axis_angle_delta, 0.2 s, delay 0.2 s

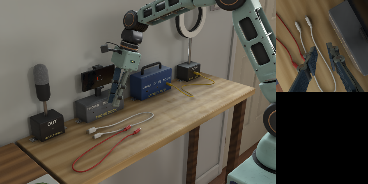R 564 169 91, 7 33 -94, 97 -25 -1, 26. Base. Camera -254 838 575, 66 -64 -40, -70 -72 -1

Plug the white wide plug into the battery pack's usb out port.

position: -0.5 8.4 -1.2; rotation: 0.04 -0.04 1.00 10.9
